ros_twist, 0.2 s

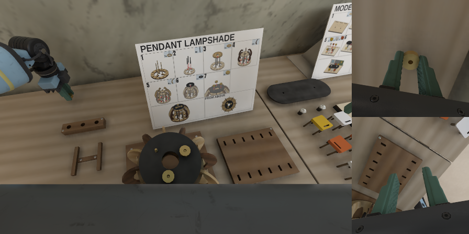R 374 -417 249, 0 1 -100, -55 -83 -1, 36. L 607 446 40, -1 1 -100, 99 12 -1, 22. Base. Head 0 57. Camera 178 0 531, 54 0 -84, 0 -100 0

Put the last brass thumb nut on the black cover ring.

right_twist: {linear: {x: 0.000, y: 0.000, z: 0.000}, angular: {x: 0.00, y: 0.00, z: 0.00}}
right_gripper: {position: 0.036}
left_twist: {linear: {x: -0.129, y: -0.173, z: 0.087}, angular: {x: 0.00, y: -0.01, z: 1.06}}
left_gripper: {position: 0.001}
cmd_vel: {linear: {x: 0.000, y: 0.000}, angular: {z: 0.00}}
head: {pan: 0.00, tilt: 0.00}
